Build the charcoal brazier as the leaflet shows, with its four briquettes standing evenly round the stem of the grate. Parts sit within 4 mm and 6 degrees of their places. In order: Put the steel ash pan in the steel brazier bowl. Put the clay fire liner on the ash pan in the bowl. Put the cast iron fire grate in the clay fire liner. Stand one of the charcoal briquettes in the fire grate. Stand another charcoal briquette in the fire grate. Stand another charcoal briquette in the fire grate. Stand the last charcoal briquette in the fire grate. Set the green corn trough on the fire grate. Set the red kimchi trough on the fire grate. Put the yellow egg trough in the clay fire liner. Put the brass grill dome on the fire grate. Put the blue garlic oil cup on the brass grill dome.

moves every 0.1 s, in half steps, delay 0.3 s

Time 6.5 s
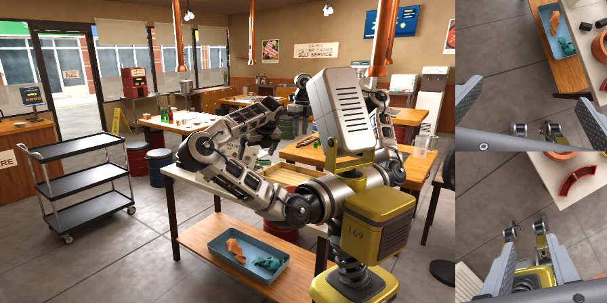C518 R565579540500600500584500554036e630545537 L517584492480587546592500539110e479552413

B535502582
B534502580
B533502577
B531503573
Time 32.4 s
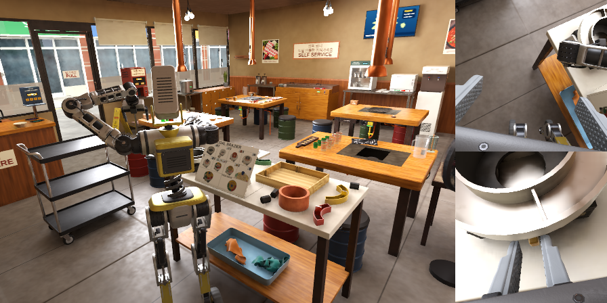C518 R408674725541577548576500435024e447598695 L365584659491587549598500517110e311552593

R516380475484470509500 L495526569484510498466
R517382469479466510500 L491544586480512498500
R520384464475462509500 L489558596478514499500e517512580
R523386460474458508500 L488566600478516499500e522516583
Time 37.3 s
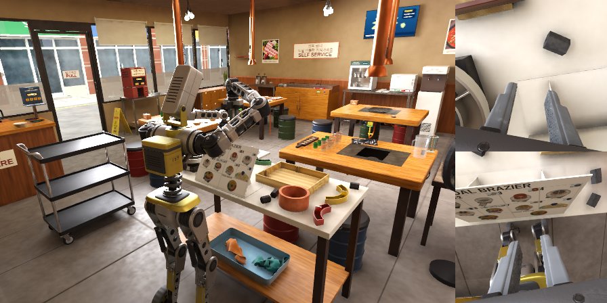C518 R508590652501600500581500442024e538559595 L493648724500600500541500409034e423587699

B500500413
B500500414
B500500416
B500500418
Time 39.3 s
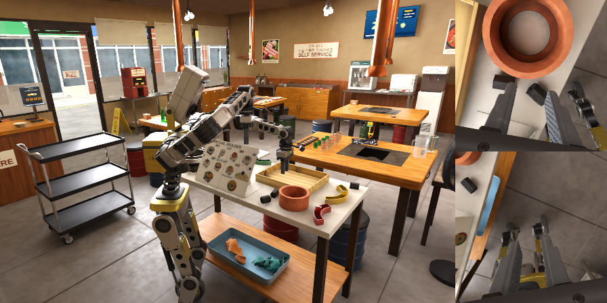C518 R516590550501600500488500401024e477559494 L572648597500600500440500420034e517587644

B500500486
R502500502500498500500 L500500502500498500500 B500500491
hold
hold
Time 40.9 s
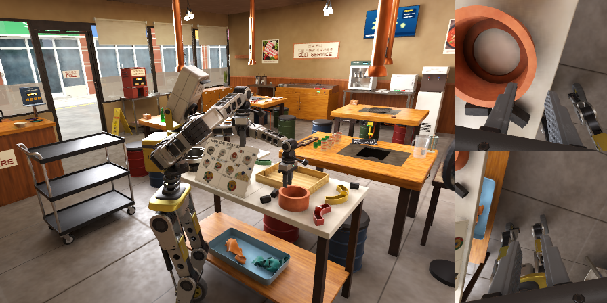C518 R513590544501600500482500402024e471559491 L572659583500600500434500425034e521594633

L502510500
L502524500
L500544498
L500556500498502500500
L500558500
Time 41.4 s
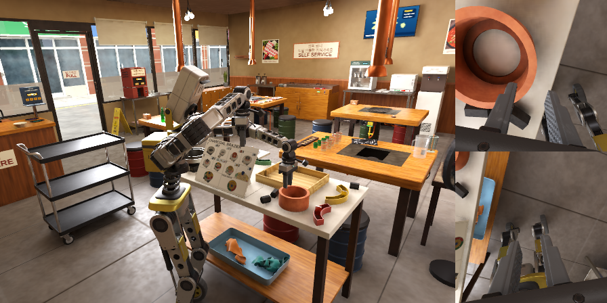C518 R513590544501600500482500402024e471559491 L572661584500600500434500425034e521595633

L500554500
L500548498e495522487
L500538500
L500526500
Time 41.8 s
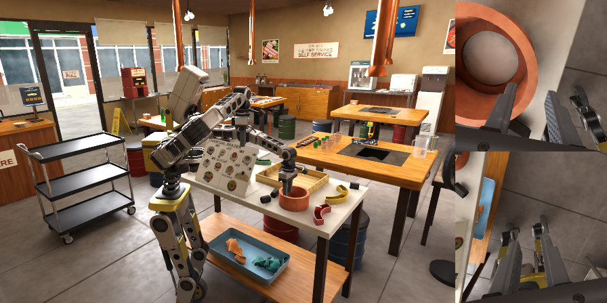C518 R513590544501600500482500402024e471559491 L572674584500600499433500426034e520603631

L500520500
hold
hold
hold
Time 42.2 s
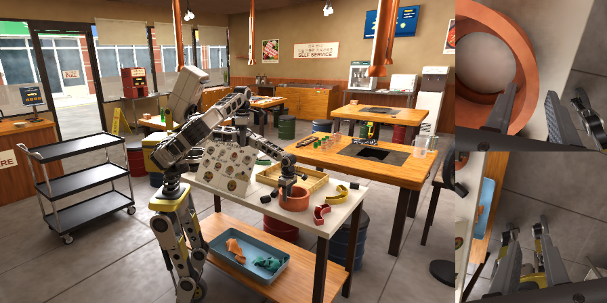C518 R513590544501600500482500402024e471559491 L572680583500600499433500426034e520605630

L500500500500500500466
hold
hold
hold
hold
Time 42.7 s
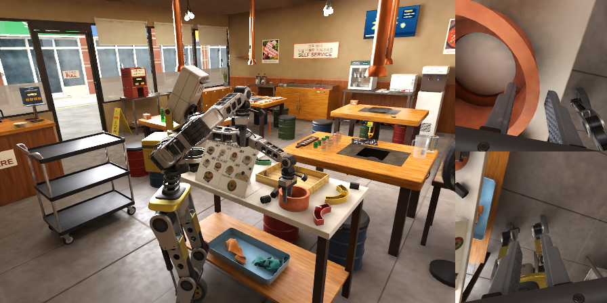C518 R513590544501600500482500402024e471559491 L572680583500600499433500426015e520606629

hold
L500488500
L500474500
L500450500
L504432501
L502424500
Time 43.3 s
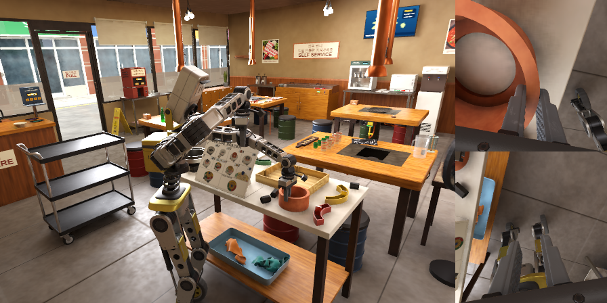C518 R513590544501600500482500402024e471559491 L572680583500600499433499426013e520606630

L500432500
L502448502
L502464500
L500480500
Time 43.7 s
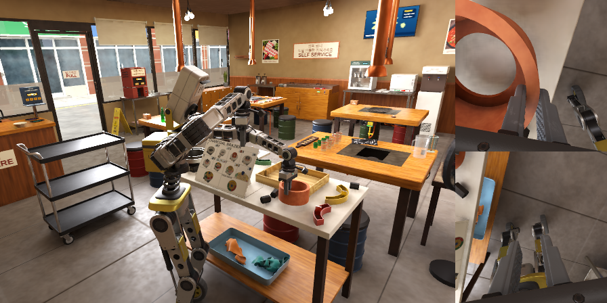C518 R513590544501600500482500402024e471559491 L572669583499600498433498426013e521600632

L500490500
L500494502505500495500
L502494500
hold
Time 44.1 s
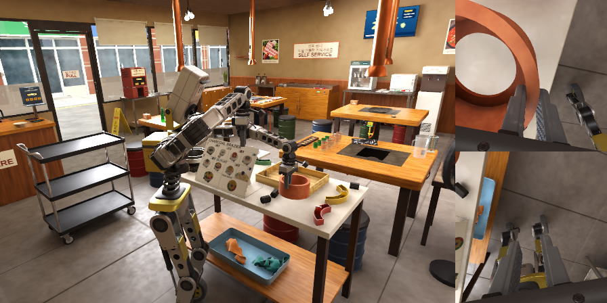C518 R514590544500600500482500402024e471559491 L572662583499600498433498426013e521596633

L500494500505500497500
hold
B500500499
B497500497
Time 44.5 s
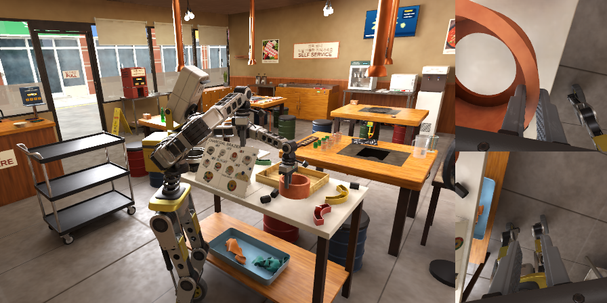C518 R513590544501600500482500402024e471559491 L572662583500600499433499426013e521596633

B491500493
B485500487
B478500481
B472501476
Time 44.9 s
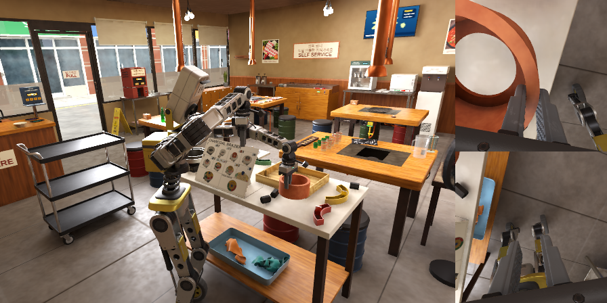C518 R513590544500600500482500402024e468559491 L572662583499600499433499426013e520596632

B466501472
L498492500 B461501467
R496498499 B456501462
L498492498503500495500 B451502458
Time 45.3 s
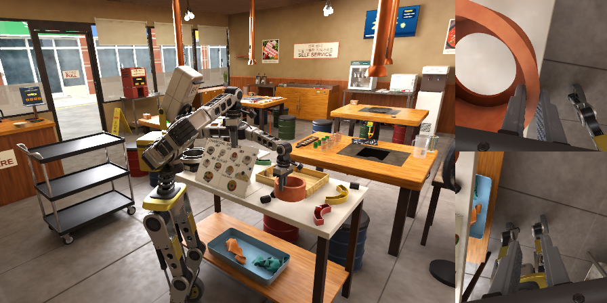C518 R502590541500600500477500403024e456559491 L563662577499600499429499429013e514596630

Le498490498 B446503454
B441503450
L498492502503500497500 B438503447
B435503444
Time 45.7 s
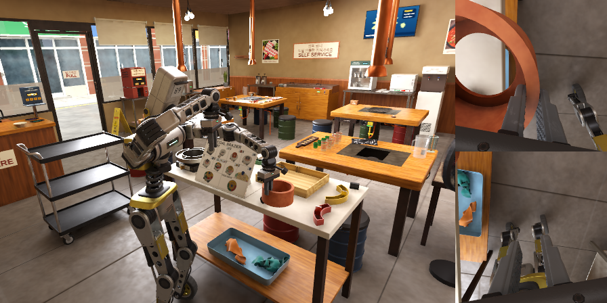C518 R478590537500600500466500406024e426559492 L542662566500600499422499438013e499596624

R496500501 B432504442
B429504440
B428504438
R498498502 B427504437
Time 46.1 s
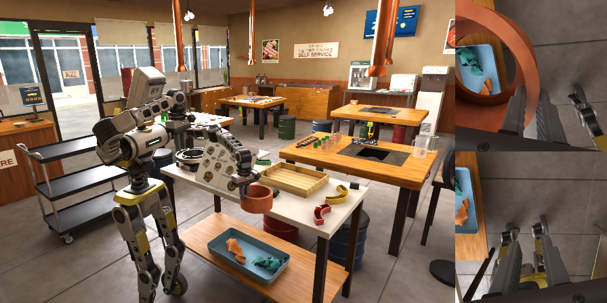C518 R438590537500600500450500413024e373559503 L506662553500600500412500453013e471596617

B426504436
L502494500 B426504436
B426505437
B427505438
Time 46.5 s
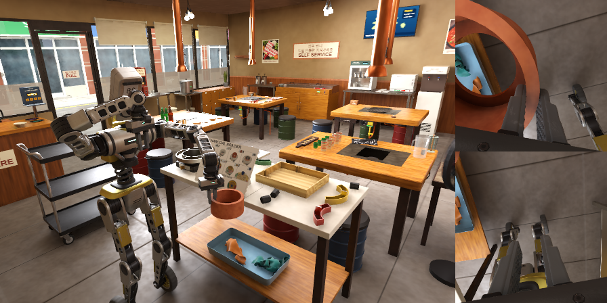C518 R396590544500600500435500424024e327559523 L467662548500600500405500470013e444596617

L502494502503500497500 B428504439
B430503440
B433503442
L502494500499500496500 B436503445
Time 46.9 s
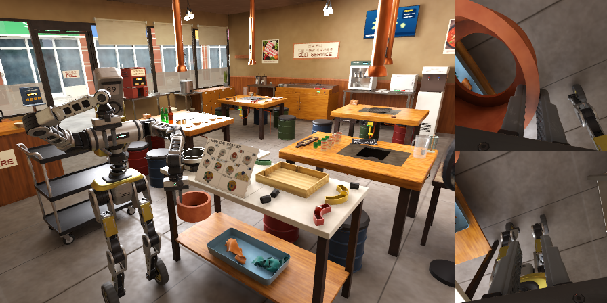C518 R362590557500600499423500436024e295559544 L432662549500600500401500486013e424596620

B440503449
B444503452
R502500500 B448502455
B452502459
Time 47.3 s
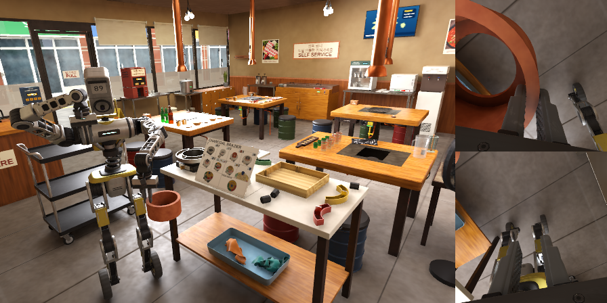C518 R324590578500600499412500452024e253559582 L392662557499600500400499505013e395596629

B457501464
B463501469
L504494499 B469501473
B475501478
